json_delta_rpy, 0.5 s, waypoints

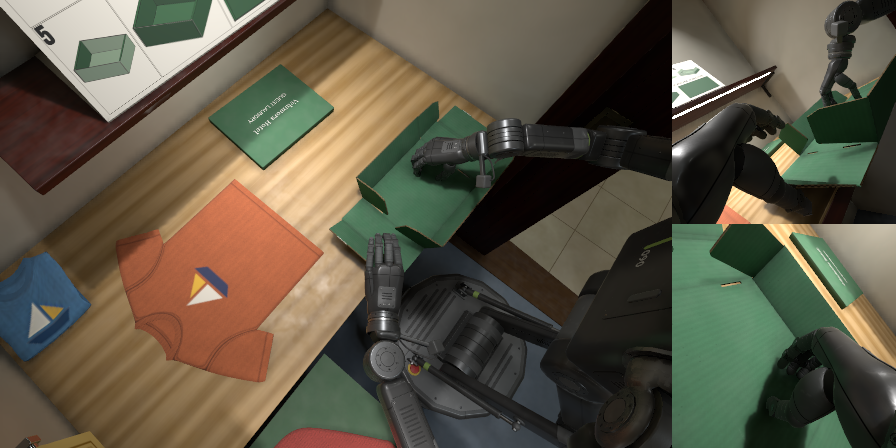R 441 -132 17, 0 1 -100, 92 38 0, 37, tips 15 21 124, 21 73 125, 4 73 125, -12 73 122, -28 75 110. L 384 145 75, 43 -58 -69, -41 56 -72, 94, tips 15 8 124, 21 -101 126, 4 -101 125, -13 -102 122, -27 -100 105. Base. Camera 369 413 857, 19 -31 -93, -76 -64 6

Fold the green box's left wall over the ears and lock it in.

{"right": {"position": {"x": -1.5, "y": -1.2, "z": -14.1}, "rotation": {"roll": -0.2, "pitch": 0.3, "yaw": -0.3}, "grip": 0.23, "thumb": {"thumb_x": 3.2, "thumb_y": 7.8, "thumb_z": -0.9}, "index": {"index_x": -0.3, "index_y": 2.4, "index_z": 0.5}, "middle": {"middle_x": 0.9, "middle_y": 0.0, "middle_z": 1.0}, "ring": {"ring_x": 0.0, "ring_y": 0.3, "ring_z": 0.0}, "little": {"little_x": 0.2, "little_y": 0.8, "little_z": -0.4}}, "left": {"position": {"x": 19.1, "y": -44.0, "z": 28.0}, "rotation": {"roll": 3.6, "pitch": 2.7, "yaw": -0.1}, "grip": 0.97, "thumb": {"thumb_x": 0.2, "thumb_y": -0.5, "thumb_z": 0.2}, "index": {"index_x": -0.1, "index_y": 0.5, "index_z": 0.0}, "middle": {"middle_x": -0.4, "middle_y": 0.3, "middle_z": 0.5}, "ring": {"ring_x": -0.1, "ring_y": -0.2, "ring_z": 0.2}, "little": {"little_x": -0.3, "little_y": -1.6, "little_z": -0.2}}}
